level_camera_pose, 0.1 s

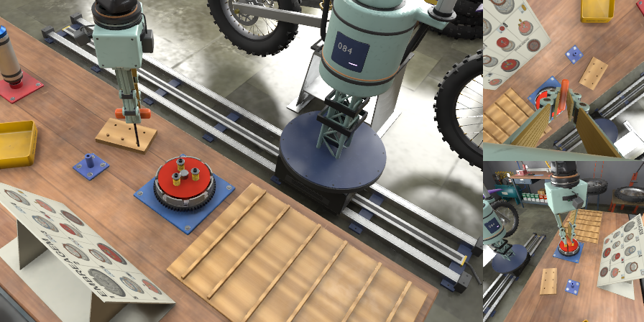R -205 716 775, 0 100 1, -6 -1 100, 16. Base. Camera 960, 4 75 66, 100 -6 0
R449679444500600501494499600016 B500500500

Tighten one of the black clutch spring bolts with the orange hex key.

R457679442500600501478499597001
